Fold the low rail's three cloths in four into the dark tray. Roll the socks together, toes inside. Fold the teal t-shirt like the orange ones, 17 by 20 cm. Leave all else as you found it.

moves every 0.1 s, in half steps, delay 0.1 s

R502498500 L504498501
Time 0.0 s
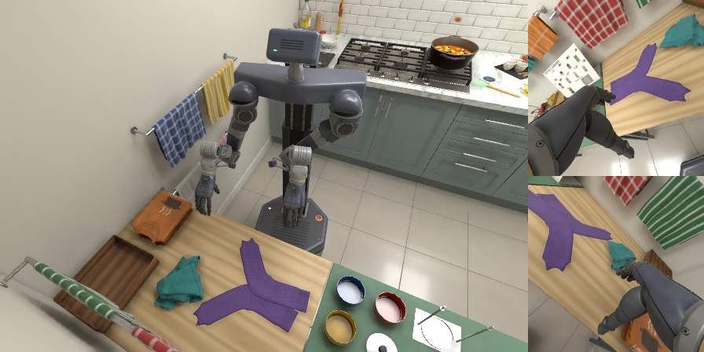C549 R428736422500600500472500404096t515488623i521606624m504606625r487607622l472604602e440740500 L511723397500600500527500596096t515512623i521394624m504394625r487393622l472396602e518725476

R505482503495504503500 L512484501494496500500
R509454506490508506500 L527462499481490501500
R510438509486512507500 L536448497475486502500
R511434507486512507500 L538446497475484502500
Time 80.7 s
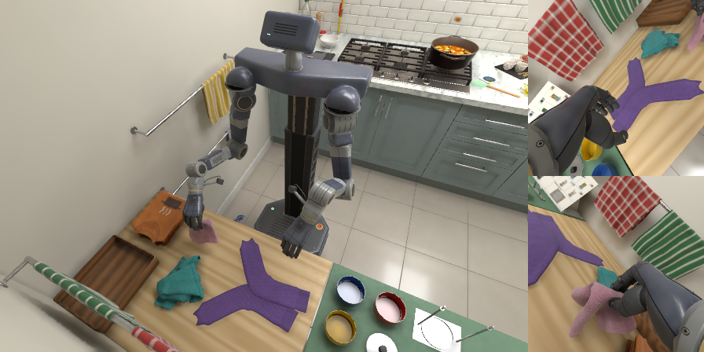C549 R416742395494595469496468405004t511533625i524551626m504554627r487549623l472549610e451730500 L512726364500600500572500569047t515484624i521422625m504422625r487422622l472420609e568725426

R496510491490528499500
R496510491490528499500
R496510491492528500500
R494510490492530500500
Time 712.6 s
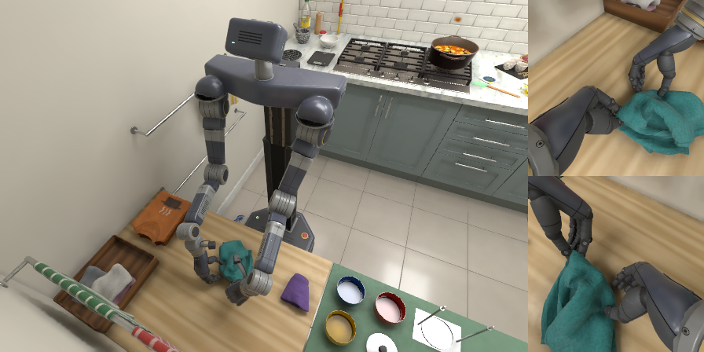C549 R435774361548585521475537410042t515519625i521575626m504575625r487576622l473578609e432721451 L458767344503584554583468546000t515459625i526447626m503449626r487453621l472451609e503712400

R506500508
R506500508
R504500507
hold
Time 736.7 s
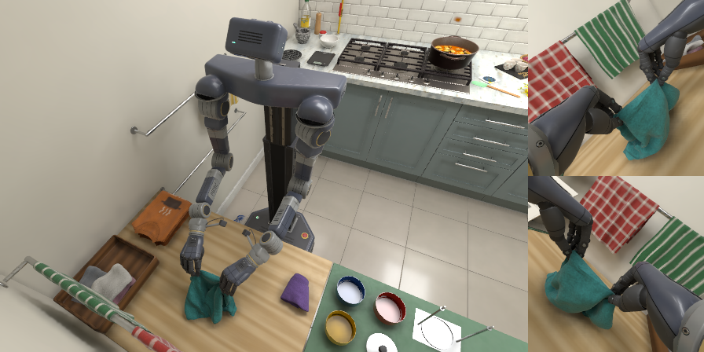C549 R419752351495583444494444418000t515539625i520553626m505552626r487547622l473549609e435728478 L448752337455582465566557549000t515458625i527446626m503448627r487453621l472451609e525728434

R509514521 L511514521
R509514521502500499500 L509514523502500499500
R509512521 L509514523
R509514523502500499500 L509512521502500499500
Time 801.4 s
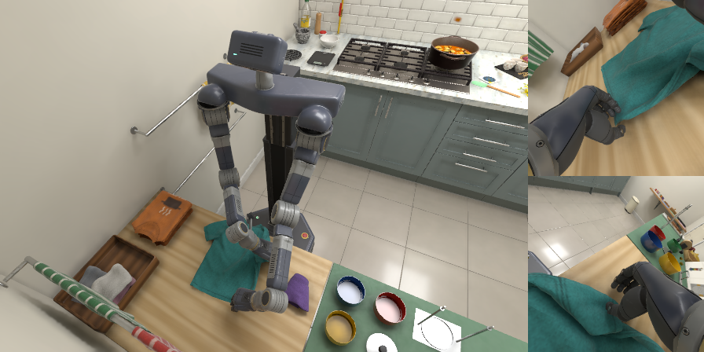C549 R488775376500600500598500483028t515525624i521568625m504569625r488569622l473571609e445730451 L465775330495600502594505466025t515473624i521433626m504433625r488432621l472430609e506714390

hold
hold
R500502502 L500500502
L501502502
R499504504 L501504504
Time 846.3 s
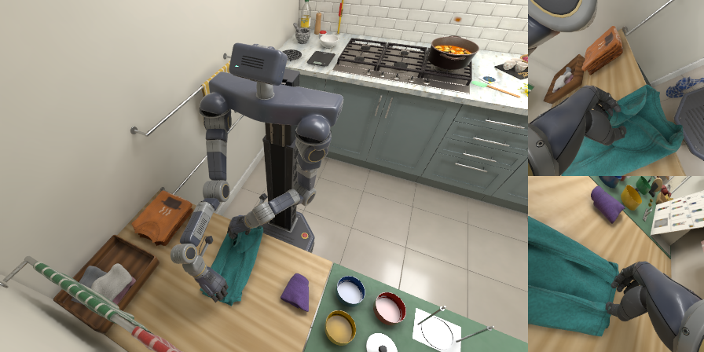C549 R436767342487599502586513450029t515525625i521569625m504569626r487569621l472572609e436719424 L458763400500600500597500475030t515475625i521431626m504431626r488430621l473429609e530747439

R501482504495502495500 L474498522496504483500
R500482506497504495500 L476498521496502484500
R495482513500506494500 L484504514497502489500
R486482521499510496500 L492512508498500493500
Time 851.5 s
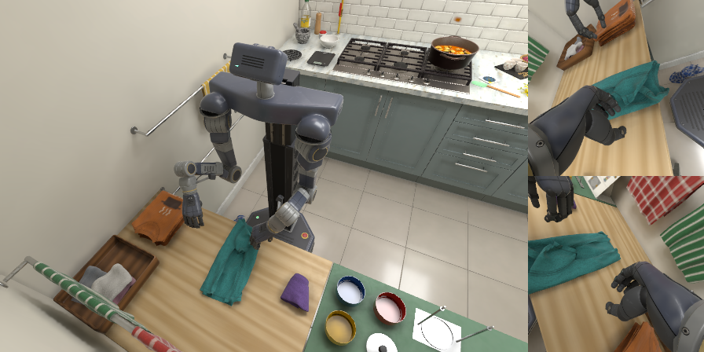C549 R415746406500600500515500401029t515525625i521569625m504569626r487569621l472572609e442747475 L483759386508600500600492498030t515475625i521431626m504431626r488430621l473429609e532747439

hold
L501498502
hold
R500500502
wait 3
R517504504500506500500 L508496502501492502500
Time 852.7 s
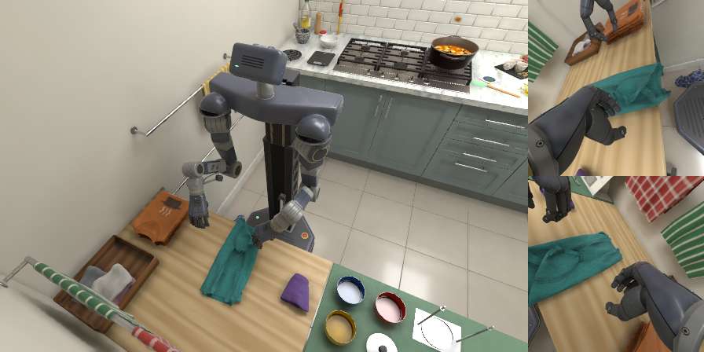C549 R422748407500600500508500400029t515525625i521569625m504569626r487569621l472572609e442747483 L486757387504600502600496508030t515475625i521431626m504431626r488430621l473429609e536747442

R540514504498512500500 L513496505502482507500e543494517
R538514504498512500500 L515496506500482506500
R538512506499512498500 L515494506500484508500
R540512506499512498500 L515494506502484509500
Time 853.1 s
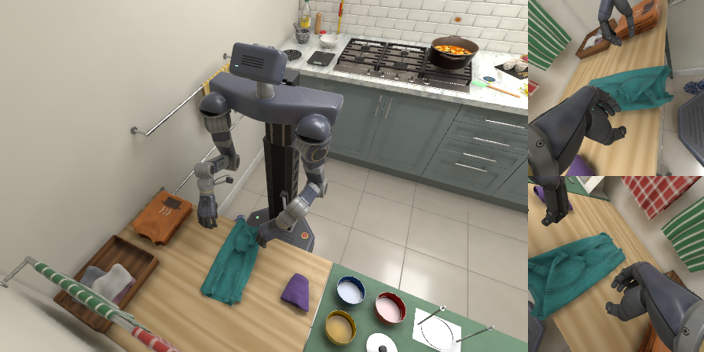C549 R431751408501600499498499400029t515525625i521569625m504569626r487569621l472572609e440746494 L489756388498600503598501522030t515475625i521431626m504431626r488430621l473429609e545746446

R540514506498512500500 L515494506502482507500
R540514506498512500500 L515494506502482507500
R538512506499512498500 L515496506502484507500
R538512506499512498500 L517496506500484506500
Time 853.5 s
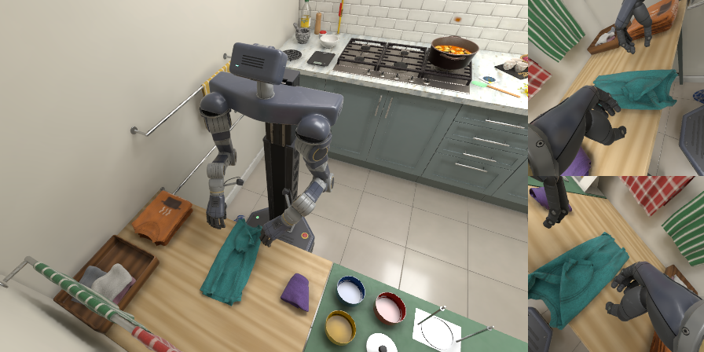C549 R439754409502600498489498401029t515525625i521569625m504569626r487569621l472572609e436745501 L492755389492600504594506535030t515475625i521431626m504431626r488430621l473429609e554743451

R540514506498512500500 L515494506500482508500
R540512506498512500500 L515494506502482509500
R538512506499512498500e482500497 L515494506502484507500
R538514506500512498500e484502492 L515494506500484506500
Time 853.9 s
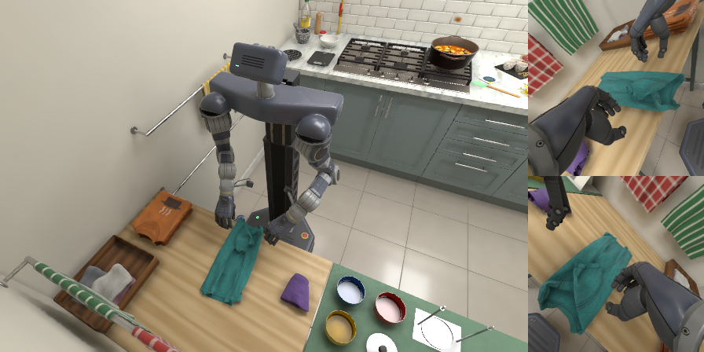C549 R448757410503600496479497402029t515525625i521569625m504569626r487569621l472572609e433744504 L495754390485599504588511547030t515475625i521431626m504431626r488430621l473429609e561739457

R536514505500512498500 L513496505500484506500
R522506503498508500500 L509498504501490504500
R508502502 L503498503
hold
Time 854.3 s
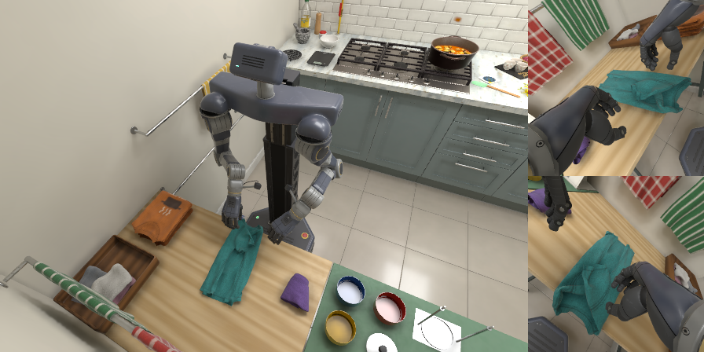C549 R454759410503600495472496404029t515525625i521569625m504569626r487569621l472572609e431744502 L497753391481598503582514555030t515475625i521431626m504431626r488430621l473429609e565735464

hold
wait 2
L502500500
hold
hold
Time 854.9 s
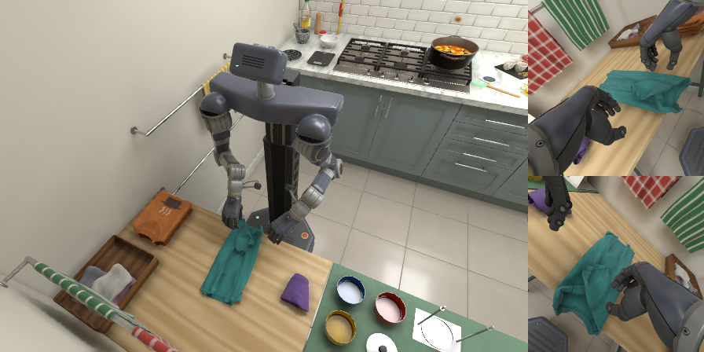C549 R454760410503600495472496404029t515525625i521569625m504569626r487569621l472572609e431744502 L497753391482598503582514555030t515475625i521431626m504431626r488430621l473429609e565735464

hold
R500504502 L500506500
R500518502e500518498 L500518500e502518499
R500534500e501538496 L501532502e502536499
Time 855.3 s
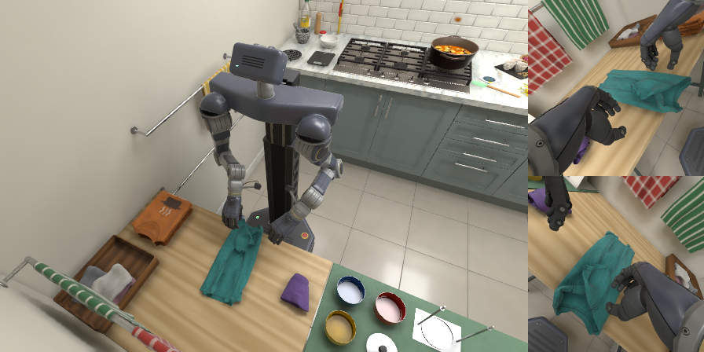C549 R454760410503600495473496404029t515525625i521569625m504569626r487569621l472572609e430744503 L497754390482598503582514555030t515475625i521431626m504431626r488430621l473429609e565735464

R502540500e503546497 L501540502e500544500
R501536502e502540499 L500538500e498540500
R500524502e500528498 L500526502e498530500
hold
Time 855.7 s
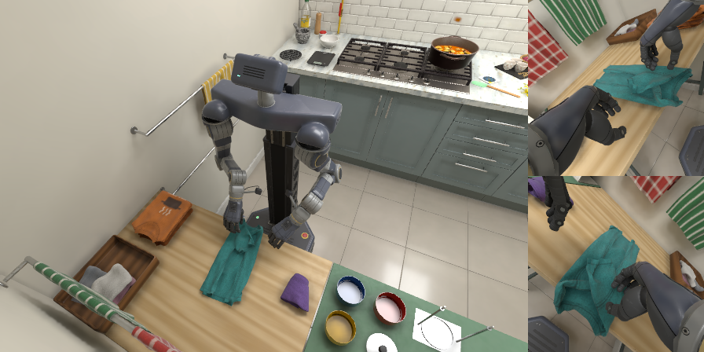C549 R454769410503600495472496404029t515525625i521569625m504569626r487569621l472572609e431753502 L497763391482598503582514555030t515475625i521431626m504431626r488430621l473429609e565743464

hold
hold
hold
hold
R500508502
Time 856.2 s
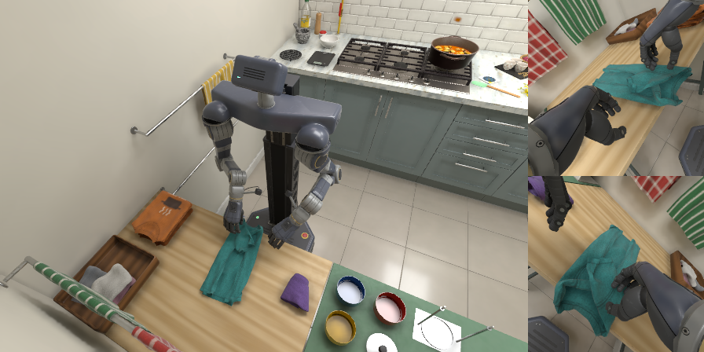C549 R454769410503600495472496404029t515525625i521569625m504569626r487569621l472572609e431754502 L497763391482598503582514555030t515475625i521431626m504431626r488430621l473429609e565745464

R500516502
R500518502
R500518500
R500518502
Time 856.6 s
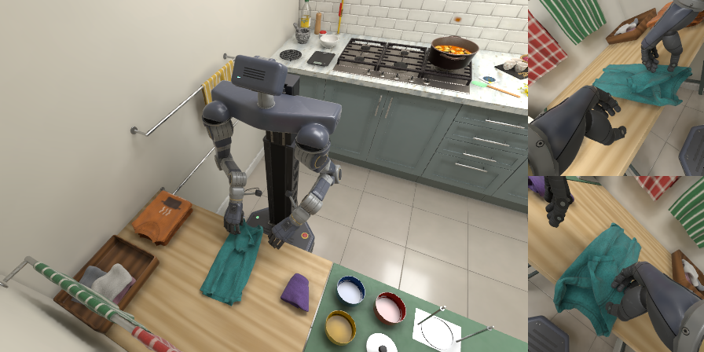C549 R454772410503600495473496404029t515525625i521569625m504569626r487569621l472572609e430754504 L497763391482598503582514555030t515475625i521431626m504431626r488430621l473429609e565745464

R500516502
R497510503
R492502506
R490498508
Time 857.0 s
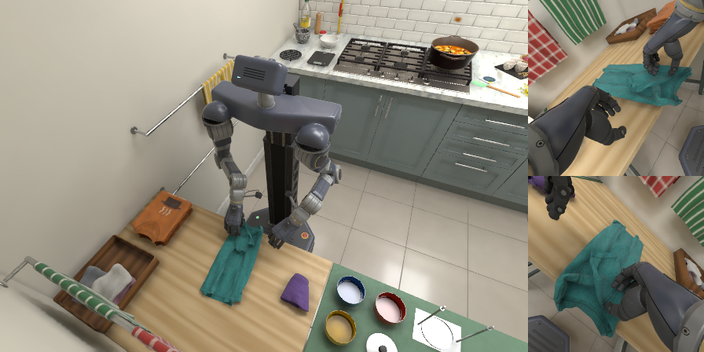C549 R454776410503600495473496404029t515525625i521569625m504569626r487569621l472572609e429753506 L497763391482598503582514555030t515475625i521431626m504431626r488430621l473429609e565745464

R488500507
R488500505
R490498506
R490498506
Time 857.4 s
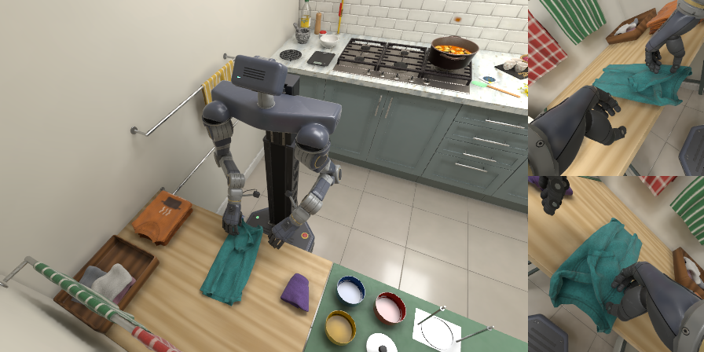C549 R451776412504600495473496404029t515525625i521569625m504569626r487569621l472572609e429752508 L497763391482598503582514555030t515475625i521431626m504431626r488430621l473429609e565745464

R488500505
R490502508
R490500508
R490500506
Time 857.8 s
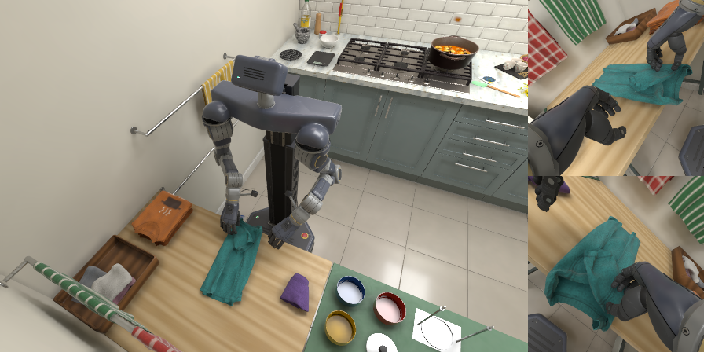C549 R449776413504600495472496404029t515525625i521569625m504569626r487569621l472572609e428751510 L497763391482598503582514555030t515475625i521431626m504431626r488430621l473429609e565745464

R490500506
R490500506
R490498508500498498500
R494490509496492499500
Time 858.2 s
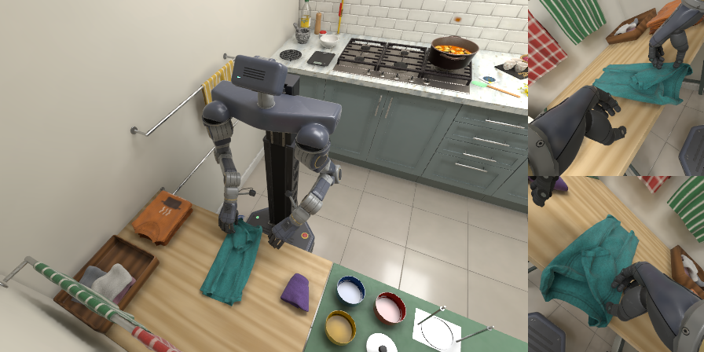C549 R447776414504600495472496404029t515525625i521569625m504569626r487569621l472572609e428750512 L497763391482598503582514555030t515475625i521431626m504431626r488430621l473429609e565745464

R499482510490488498500
R501478513488486497500
R501478513488484497500
R501478511488484497500
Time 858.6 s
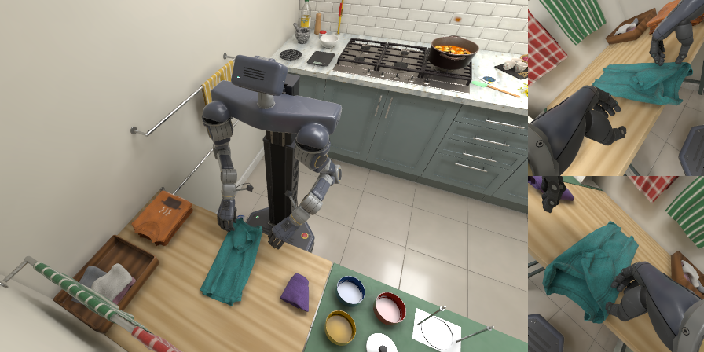C549 R446772416506599490480491402029t515525625i521569625m504569626r487569621l472572609e426747518 L497763391482598503582514555030t515475625i521431626m504431626r488430621l473429609e565745464

R501480511488484497500
R501480511488484497500
R501480511489486495500
R500488508494492499500
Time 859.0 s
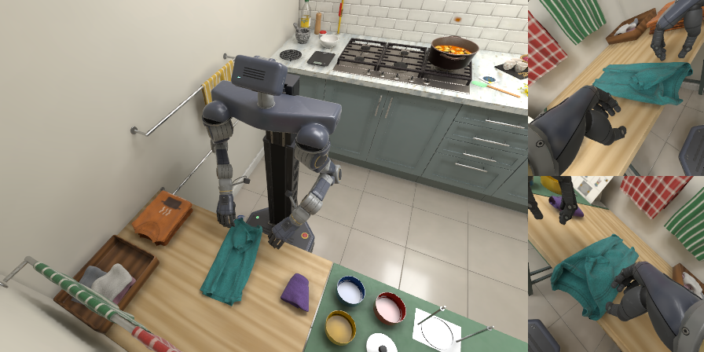C549 R447768418510598482492483402029t515525625i521569625m504569626r487569621l472572609e423742526 L497763391482598503582514555030t515475625i521431626m504431626r488430621l473429609e565745464

R500496502498498500500
hold
hold
hold
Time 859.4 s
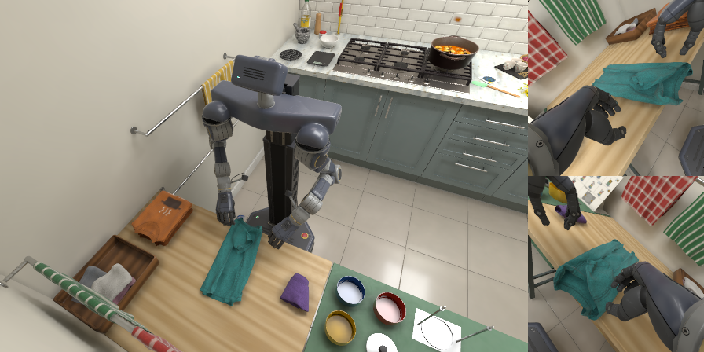C549 R447766418512597480496480402029t515525625i521569625m504569626r487569621l472572609e421740528 L497763391482598503582514555030t515475625i521431626m504431626r488430621l473429609e565745464

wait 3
R502502500
hold
R500500502
hold
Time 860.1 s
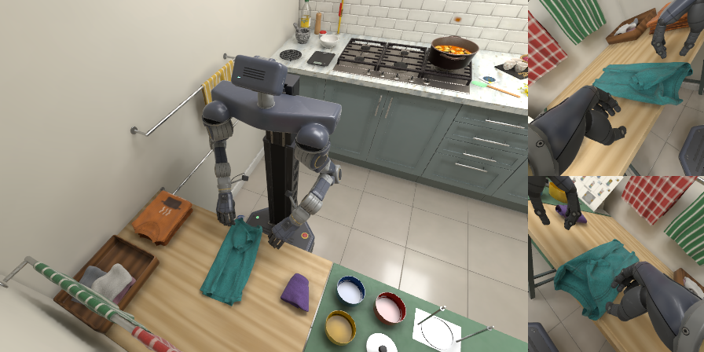C549 R447766418512597480495480402029t515525625i521569625m504569626r487569621l472572609e421740528 L497763391482598503582514555030t515475625i521431626m504431626r488430621l473429609e565745464

hold
Re510502501
hold
hold
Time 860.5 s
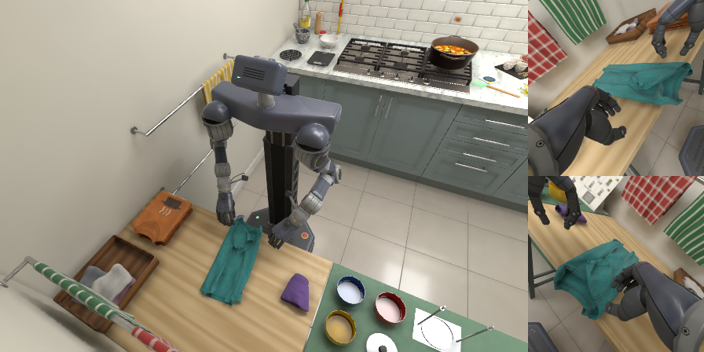C549 R446766418512597480495480402029t515525625i521569625m504569626r487569621l472572609e422740528 L497763391482598503582514555030t515475625i521431626m504431626r488430621l473429609e565745464

hold
R503500503498496501500t500498500i500501500m500501500r500502500l500501500 L491502512498496501500t500501500i500499500m500499500l500499500
R506500508495494503500t500494500i500506500m500506500r500506500l500506500 L481506524495494505500t500506500i500494500m500494500r500494500l500494500
R506502510493496502500t500494500 L478506529493494504500l500494500
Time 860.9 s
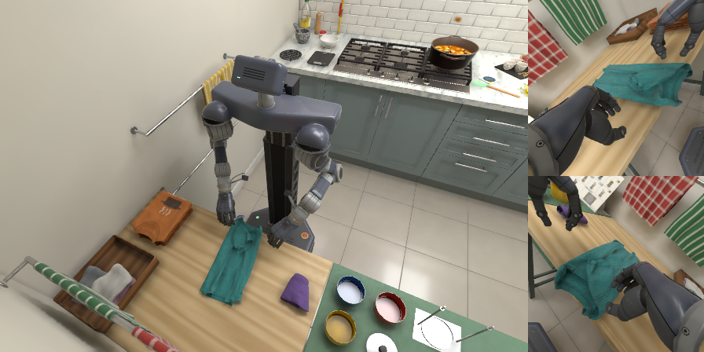C549 R447766419511597479497479402031t515524625i521570625m504570626r487570621l472572609e422739529 L496764392481598501581515556031t515476625i521430626m504430626r488430621l473428609e566744465

R506502510494496500500 L478504529493494504500
R506502508496494501500 L479504528493494504500
R506502508495494503500 L479506526495494505500
R504502507495496503500 L477506527494494507500
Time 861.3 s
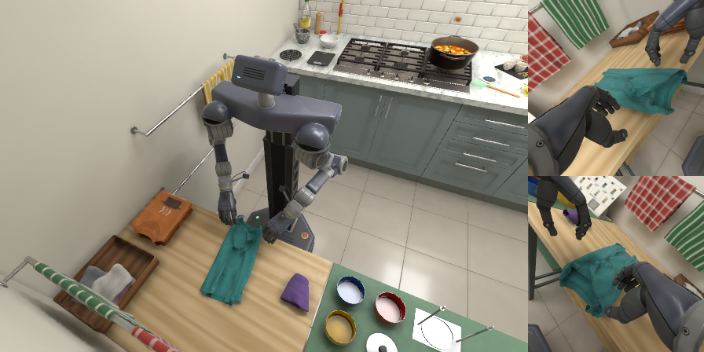C549 R448767420511596475502475403041t515519625i521575625m504575626r487575621l472578609e420735532 L491765398478597495578521559041t515481625i521425626m504425626r488424621l473423609e571736472

R504502507493496502500 L478506529492494506500
R506502508493496502500 L478506529493494504500
R506502508495496503500 L479504528495494505500
R504502507495496503500 L479506526495494505500
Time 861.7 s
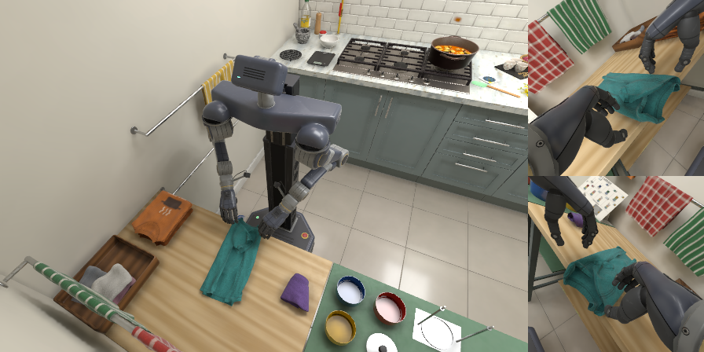C549 R449767422510595471505471405041t515519625i521575625m504575626r487575621l472578609e420732536 L485766404474596489574527561042t515481625i521425626m504425626r488424621l473423609e572730479

R506502508496494501500 L479506528493494504500
R506502508494494500500 L479506528493494504500
R504502507493496502500 L479506526495494505500
R503502505 L486504515497496503500
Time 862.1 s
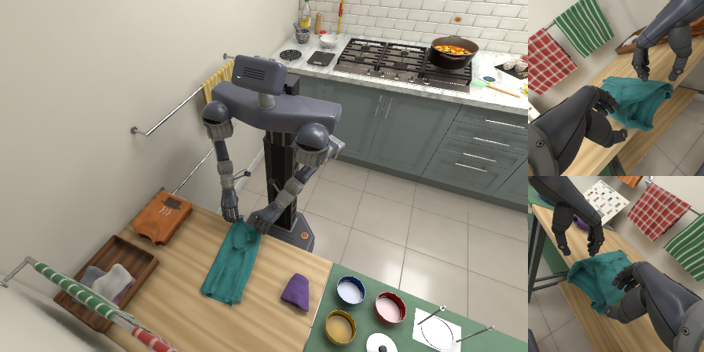C549 R451768424510594468509467406041t515519625i521575625m504575626r487575621l472578609e419728538 L480768410472594482570533563042t515481625i521425626m504425626r488424621l473423609e568724488

hold
hold
hold
L502500500
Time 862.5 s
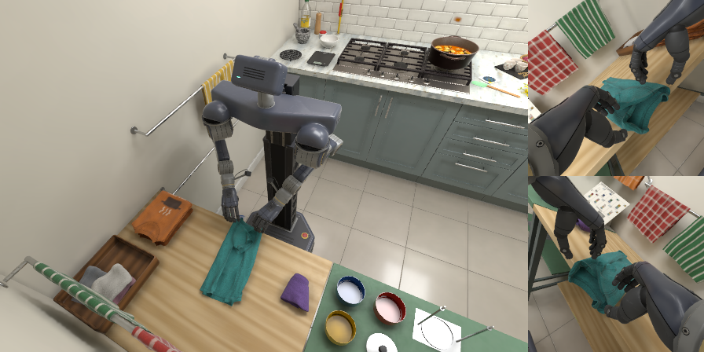C549 R451768424509594467510466407041t515519625i521575625m504575626r487575621l472578609e419727540 L479768411471594481569534564042t515481625i521425626m504425626r488424621l473423609e566722491

hold
R499498498
hold
hold
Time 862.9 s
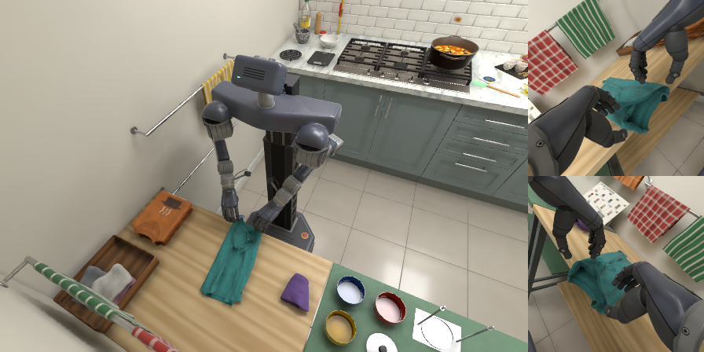C549 R450768424509594467510466407041t515519625i521575625m504575626r487575621l472578609e419727539 L479768411471594481569534564042t515481625i521425626m504425626r488424621l473423609e566721491

hold
R500508500 L502506500
R500516502 L502514500
R500518502 L502518499
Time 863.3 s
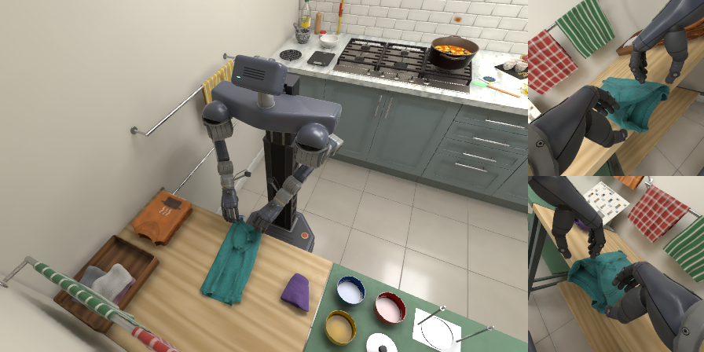C549 R450769424509594467510466407041t515519625i521575625m504575626r487575621l472578609e419728539 L479769411471594481569534564042t515481625i521425626m504425626r488424621l473423609e567721491

R499516504 L504516499
R499516504 L504516501
R500516502 L504516501
R500514500 L502512499
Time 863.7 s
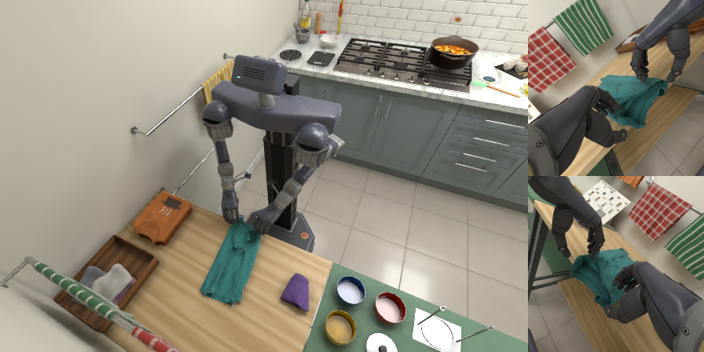C549 R450773424509594467510466407041t515519625i521575625m504575626r487575621l472578609e420727540 L480773411471594481569534564042t515481625i521425626m504425626r488424621l473423609e568722490

R499510498 L500510498
R499510498 L500510500
R500510500 L500510500
R500508500 L500510498
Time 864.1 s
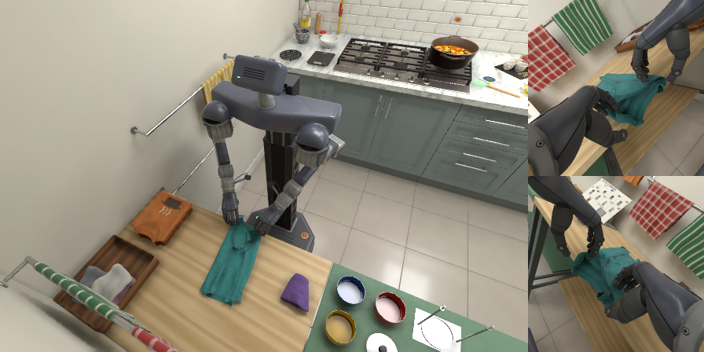C549 R450775424509594467510466407041t515519625i521575625m504575626r487575621l472578609e420727540 L480775411471594481569534564042t515481625i521425626m504425626r488424621l473423609e568723489

R500508500 L500510498
R500510498 L500510498
R500510498 L500508498
L500504500
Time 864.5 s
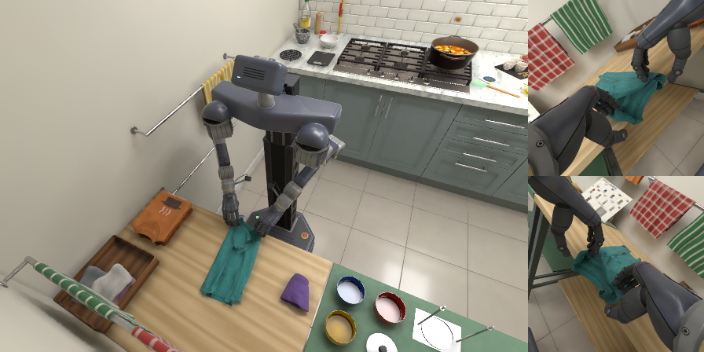C549 R450777424509594467510466407041t515519625i521575625m504575626r487575621l472578609e420728539 L480777411471594481569534564042t515481625i521425626m504425626r488424621l473423609e568724489

hold
R500500500
L500500500
hold
hold
L500500498
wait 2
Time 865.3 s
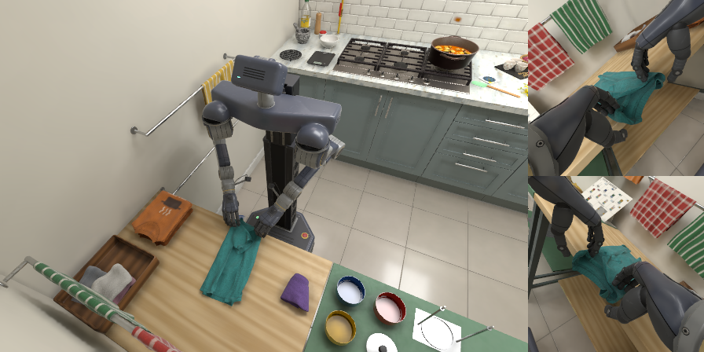C549 R450778424509594467510466407041t515519625i521575625m504575626r487575621l472578609e420728539 L480778411471594481569534564042t515481625i521425626m504425626r488424621l473423609e568724488

hold
R500500498t500507500i500496500m500495500r500496500l500494500 L499500498t500493500i500506500m500506500r500505500l500504500
R501498496 L497498497
R501498494t500506500i500496500m500494500r500496500l500494500 L497498497t500494500i500506500m500506500r500505500l500504500
R501498494t500505500i500496500m500494500r500496500l500495500 L497498495t500495500i500506500m500506500r500504500l500505500
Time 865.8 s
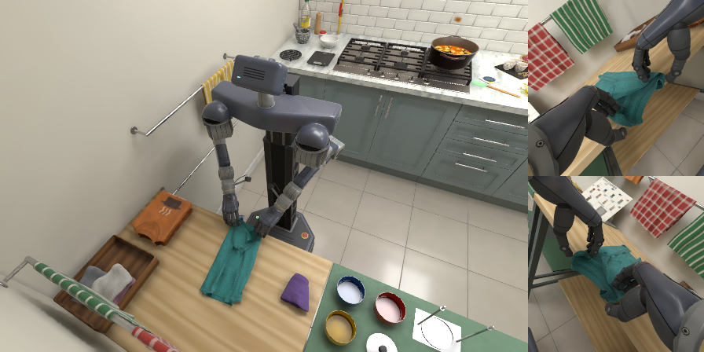C549 R450778424509594467510466406033t515524625i521572625m504571626r487572621l472573609e420728539 L480778410471594481569534564032t515476625i521429626m504429626r488428621l473426609e568724488

R501498494t500505500i500496500m500494500r500496500l500495500 L497498495t500495500i500506500m500506500r500504500
R501498494t500505500i500496500m500494500r500496500l500495500 L497498497t500495500i500507500m500506500r500504500l500505500
R501498494t500505500i500496500m500494500r500496500l501495500 L497498497t500495500i500507500m500506500r500504500l500505500
R501498496t500505499i500496500m500494499r500496500l501495500 L497498495t500495500i500507500m500506500r500504500l500505500
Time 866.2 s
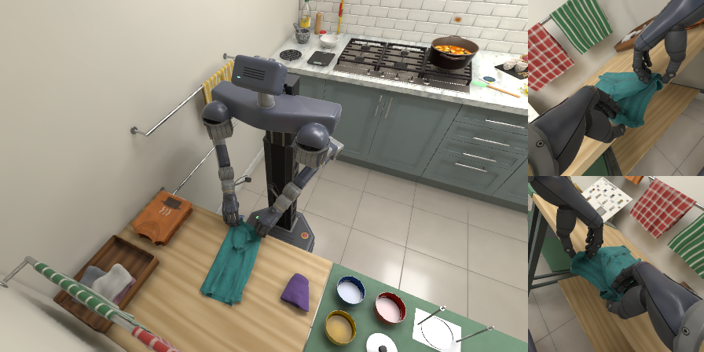C549 R450777422509594467510466407021t515529625i521567625m504564626r487567621l472567609e420730538 L479777410471594481569534564019t515470625i521437626m504437626r488433621l473431609e567726488

R501498496t500505499i500496500m500494499r500496500l500495500 L497498495t500495500i500507500m500506500r500504500l500505500
R501498494t500504500i500495500m500494500r500496500l500496500 L497498497t500495499i500507499m500506499r500504500l500505500
R501496494t500499500i500495500m500495500r500496500l500496500 L497498497t500494499i500508499m500506499r500504500l500505500
R500496494i500495500m500495500r500496500l500496500 L497498497t500495500i500507499m500506500r500504500l500505500
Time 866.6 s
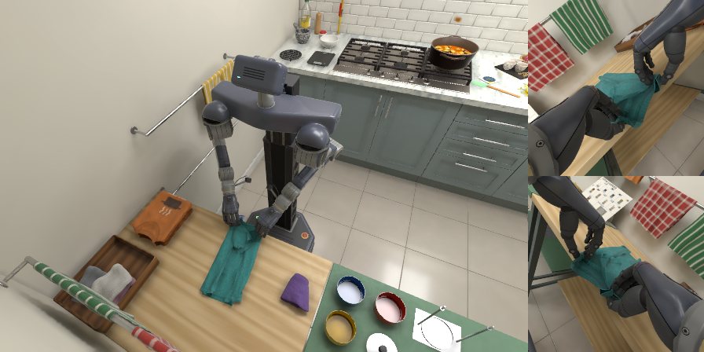C549 R450777422509594467510466406012t516532625i521562625m504557625r487562621l472560609e420731537 L478777409471594481569534564006t515465625i521445626m504444626r488438621l473438609e566727487

R500498492i500495500m500494499r500496500l500496500 L497498497t500495500i500507499m500505500r500504500l500506500
R501500494t499500500i500495500m500494500r500496500l500495500 L497498495t500493499m500506499r500504500l500506500
R500500498i500495500m500495500r500496500l500495500 Lt501490497i499507498m501503498r500510500l500508500
Ri500494500m500495500r500495500l500495500 Lt502479492i498512495m501506497r500510500
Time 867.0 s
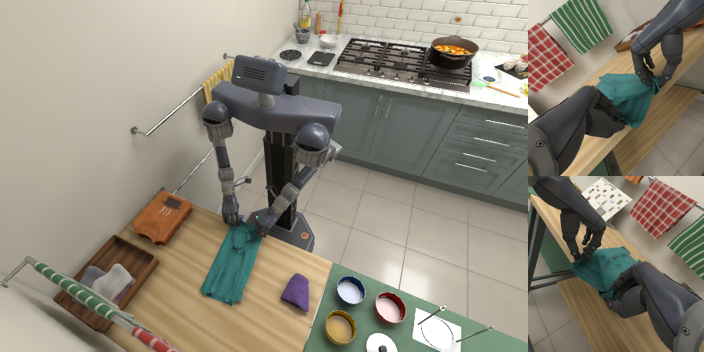C549 R450776420509594467510466407007t516531625i521556626m504551626r487557621l472555609e420732536 L477776408471594481569534564001t515465626i522448626m503449626r488443621l473445610e565728487

Ri500494499r500495500l500495500 Lt503470487i497518492m501508496
Ri500493498r500495500 Lt504468485i498519491m501509495
Rt501514496i499494497m501496497r500494500 Lt504469486
Rt502525492i498490496m501493496
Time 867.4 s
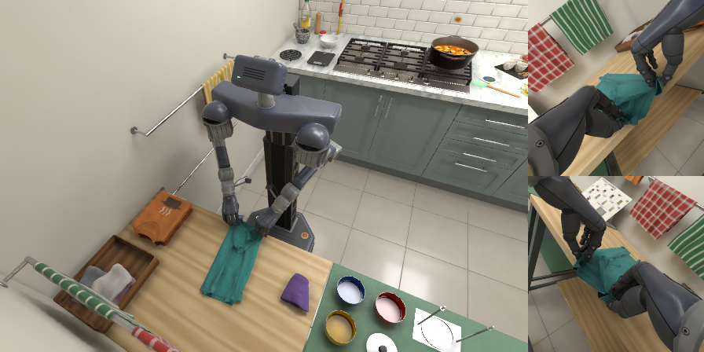C549 R450776420509594467510466407004t515530625i522550625m504548626r487551621l472549609e420732536 L477776408471594481569534564000t514462625i523449626m504450626r488453621l473451610e565728487

Rt503532488i498486494m501491495
Ri499485493
Rt504530488i499484493
Rt504530487i500483493
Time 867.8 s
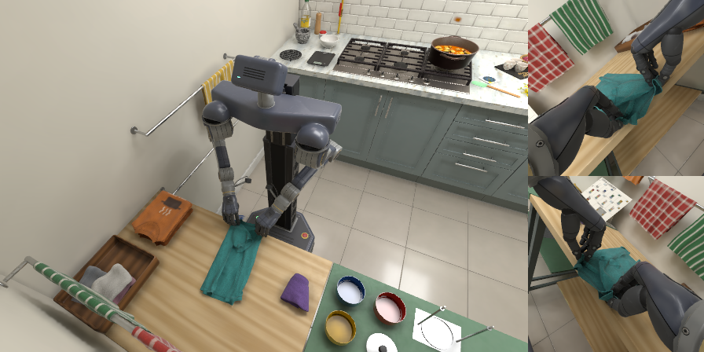C549 R450776420509594467510466407000t514534625i519551625m502548626r487547621l472548609e420732536 L477776408471594481569534564000t513462625i520448626m505449626r488453621l473451609e565728487

hold
Rt503530487 L500500500
Rt503531487
R500496498502500500500 L500496498
